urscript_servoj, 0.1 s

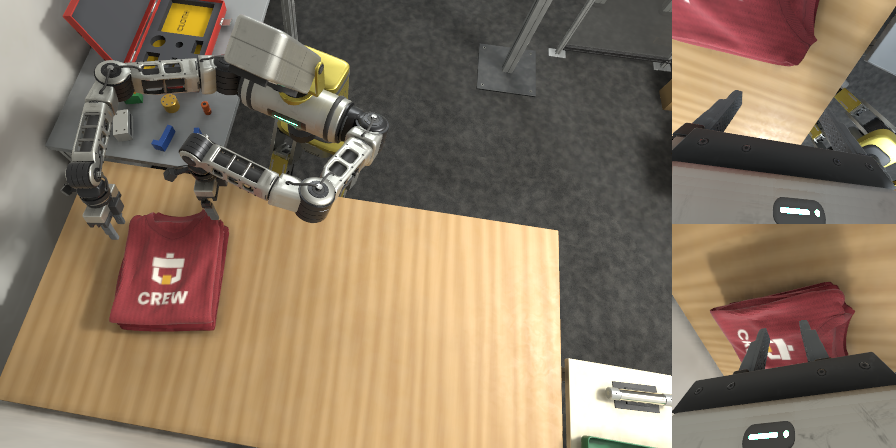R joints 111 50 -106 79 -78 76 93, 562 -298 967, 25 12 -96, -87 -40 -28, 43. L joints 108 -1 -82 85 -77 101 22, 375 -75 1023, 8 4 -100, -91 -41 -9, 110. Torso joints 328. Base. Camera 694 425 2104, -33 -15 -93, -44 90 1
servoj([1.9378, 0.8695, -1.8562, 1.3754, -1.3552, 1.3344, 1.6224]) # right
rq_move(155) # right
servoj([1.8900, -0.0092, -1.4233, 1.4846, -1.3457, 1.7676, 0.3862]) # left
rq_move(1) # left
set_torso([0.328])
set_base([0.000, 0.000, 0.0000])

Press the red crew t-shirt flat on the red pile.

servoj([1.9007, 0.8253, -1.8663, 1.3956, -1.3821, 1.2330, 1.6865]) # right
rq_move(188) # right
set_base([0.000, 0.000, 0.0001])
